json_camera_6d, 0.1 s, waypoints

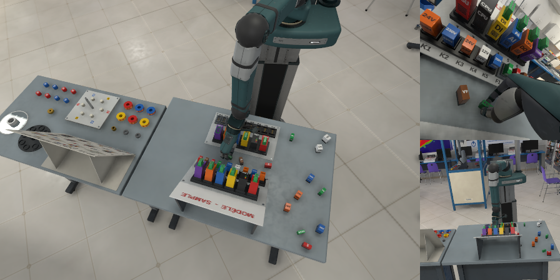R 90 76 1148, 11 55 82, -64 68 -37, 0, tips 15 36 124, 16 57 125, 6 44 72. Base. Camera 1044, -5 -51 -86
{"arm": {"position": [0.090, 0.076, 1.148], "rotation": [0.761, 0.486, -0.430, -0.639, 0.676, -0.368], "gripper": 0.000, "thumb": [0.015, 0.036, 0.124], "index": [0.016, 0.057, 0.125], "middle": [0.006, 0.044, 0.072]}, "base": [0.000, 0.000, 0.000]}

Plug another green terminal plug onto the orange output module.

{"arm": {"position": [0.090, 0.075, 1.148], "rotation": [0.760, 0.489, -0.427, -0.641, 0.672, -0.370], "gripper": 0.000, "thumb": [0.016, 0.044, 0.123], "index": [0.017, 0.051, 0.124], "middle": [0.006, 0.044, 0.068]}, "base": [0.000, 0.000, 0.000]}
